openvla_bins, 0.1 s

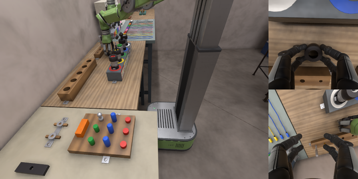R -164 -534 1082, 7 77 64, -39 61 -69, 60, tips 19 -38 147, 18 37 146, -18 37 146, -18 -38 146. L -194 -290 1042, 7 77 64, -12 64 -76, 35, tips 19 26 146, 18 -25 146, -18 -23 146, -18 24 146. Base. Camera 1304, -7 -77 -64

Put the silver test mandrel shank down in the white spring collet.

127 128 128 128 127 127 121 128 128 128 128 128 128 128 128 128 128 128 128 127 123 122 128 125 126 39 128 127 128 128 130 127 128 130 128 128 126 128 128 128 128
